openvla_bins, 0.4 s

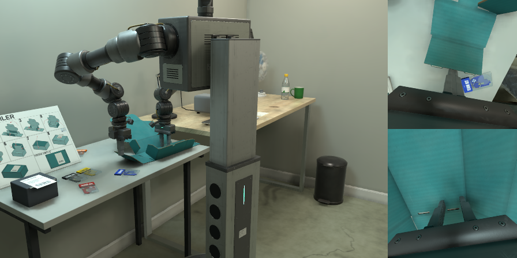R -156 90 1895, 1 97 25, -82 -14 56, 35. L -340 111 1612, 0 97 25, 77 15 -62, 0. Base. Camera 568, 0 -97 -25

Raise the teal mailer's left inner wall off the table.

128 128 128 128 128 128 82 149 86 143 128 128 128 0 128 128 128
